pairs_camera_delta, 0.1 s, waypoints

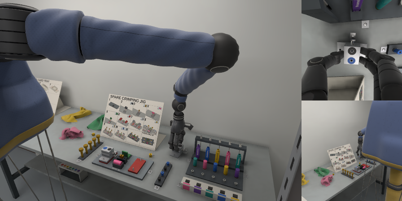R 161 266 1161, 3 92 38, -54 34 -77, 38, tips 0 -31 176, 15 30 178, -15 30 178. Base. Camera 1543, -3 -92 -38

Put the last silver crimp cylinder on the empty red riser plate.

position x=-6 y=-28 z=-15 rotation rx=+0.1 ry=+7.9 rz=+3.4 grip=-15 thumb thumb_x=+0 thumb_y=+26 thumb_z=-10 index index_x=+0 index_y=-21 index_z=-7 middle middle_x=+0 middle_y=-22 middle_z=-7 | base forward=-1 left=+0 turn_left=+0.0
